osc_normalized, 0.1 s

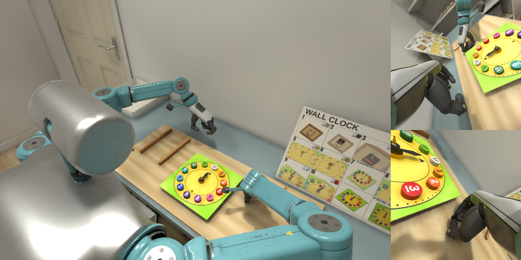R 547 -169 9, 0 0 -100, 91 42 1, 6, tips 17 32 106, 18 62 108, 7 44 74. L 627 101 125, 0 0 -100, -22 98 0, 20, tips 16 -22 106, 17 -70 107, 6 -43 74. Base. Camera -8 -421 801, 58 52 -62, 64 -77 -4

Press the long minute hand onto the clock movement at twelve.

[0.000, 0.000, 0.000, 0.000, 0.000, 0.000, 0.95, 0.000, 0.010, 0.001, 0.001, -0.006, 0.000, 0.000, 0.000, 0.000, 0.001, -0.001, 0.004, 0.003, 0.000, 0.082, 0.57, 0.000, 0.000, 0.000, 0.000, 0.000, 0.000, 0.000, 0.000, 0.000, 0.000, 0.000, 0.000]
